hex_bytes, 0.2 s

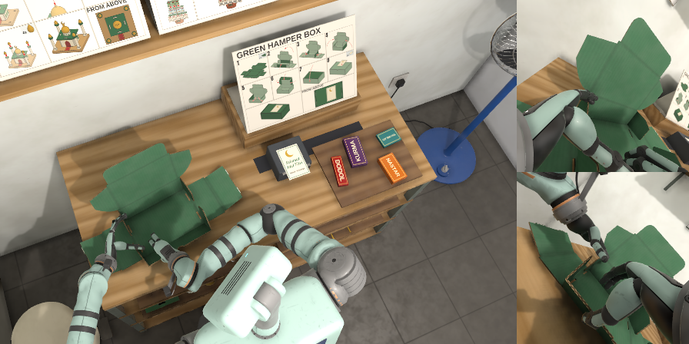R -214 1540 391, -23 93 27, -63 -36 69, 54, tips 13 5 104, 18 71 105, 3 72 105. L -288 1511 440, 84 20 51, 54 -17 -83, 81, tips 13 25 94, 18 -103 96, 5 -104 97. Base. Camera 1604, 5 92 39, 100 -6 0

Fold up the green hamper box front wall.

7E29277E690481880859C800800800800800800800800800800800800800800800000800800800800800800800800800800800800
